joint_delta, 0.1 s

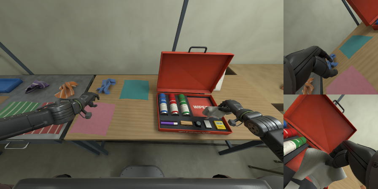R joints -44 58 34 117 43 -28 23, 441 -464 163, 42 -2 -91, 91 -5 42, 0, tips 12 31 105, 17 44 106, 3 42 107, -11 39 102, -23 40 92. L joints 85 84 -108 137 14 -46 78, 456 259 196, 34 -5 -94, -93 16 -34, 15, tips 13 -20 105, 13 -59 105, 5 -37 62, -8 -34 56, -18 -33 50. Torso joints 768. Base. Head 0 49. Camera 130 0 636, 66 0 -75, 0 -100 0

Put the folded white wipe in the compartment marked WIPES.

R528529445469500491512500t501517494i500491497m501494497r500499499l500500500 L500500500500500500500499t500500500i500500500m500499500r500500501l500500499 B500500500 E501500
